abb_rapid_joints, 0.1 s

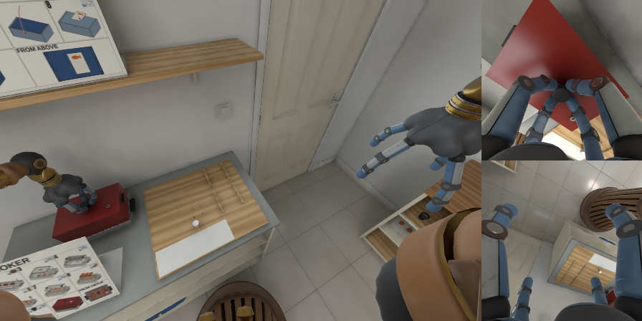R joints 104 95 -64 136 113 -104 -54, 355 -479 530, 0 0 -100, 0 100 0, 195, tips 0 -110 179, 109 0 179, 0 109 179, -109 0 179. L joints 80 86 -110 88 87 -70 -152, 584 655 168, 0 0 -100, 95 33 0, 29, tips 0 24 179, 24 0 178, 0 -25 179, -25 0 179. Torso joints 522. Base. Camera 112 -9 904, 66 -8 -75, -12 -99 0
T_ROB_R: MoveAbsJ [104.3,95.1,-63.8,136.1,112.6,-103.8,-54.3], vmax, fine, tool0;
T_ROB_R: g_MoveTo 195.4;
T_ROB_R: Set_thumb [0.0,-109.6,178.9];
T_ROB_R: Set_index [109.4,0.0,179.0];
T_ROB_R: Set_middle [0.0,109.4,179.0];
T_ROB_R: Set_ring [-109.4,0.0,179.0];
T_ROB_L: MoveAbsJ [80.4,86.2,-109.9,88.0,86.6,-70.2,-152.1], vmax, fine, tool0;
T_ROB_L: g_MoveTo 29.2;
T_ROB_L: Set_thumb [0.0,24.2,178.6];
T_ROB_L: Set_index [24.4,0.3,178.4];
T_ROB_L: Set_middle [0.0,-24.6,179.3];
T_ROB_L: Set_ring [-24.6,0.3,178.8];
Set_torso [522.2];
Set_base [0.0,0.0,0.0];

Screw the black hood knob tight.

T_ROB_R: MoveAbsJ [104.4,94.9,-64.0,136.1,112.5,-103.7,-54.4], vmax, fine, tool0;
T_ROB_L: MoveAbsJ [80.5,86.4,-110.2,88.3,86.8,-69.5,-169.1], vmax, fine, tool0;
T_ROB_L: g_MoveTo 14.2;
T_ROB_L: Set_thumb [0.0,13.2,173.9];
T_ROB_L: Set_index [10.1,0.9,170.7];
T_ROB_L: Set_middle [-0.3,-7.0,170.6];
T_ROB_L: Set_ring [-9.0,-0.6,170.9];
Set_torso [523.7];
Set_base [0.1,-0.1,0.0];
